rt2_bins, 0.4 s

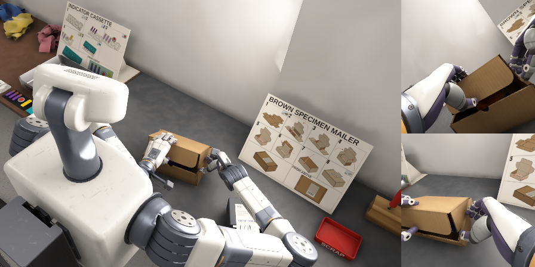R 515 -31 88, -14 69 -71, 99 13 -7, 43, tips 15 18 124, 21 77 126, 4 76 125, -12 77 122, -28 79 109. L 461 95 130, 69 14 -71, -70 -14 -70, 55, tips 16 -14 125, 21 -84 125, 4 -84 125, -12 -84 121, -27 -82 109. Base. Camera -204 -427 1134, 59 35 -73, 57 -82 6

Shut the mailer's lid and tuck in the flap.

0 128 128 128 128 128 128 140 127 127 128 128 127 128 128 128 128 128 128 128 128 128 128 127 128 126 128 127 128 150 128 128 128 128 128 128 128 128 128 128 128 128 128 128 128 128 128 128
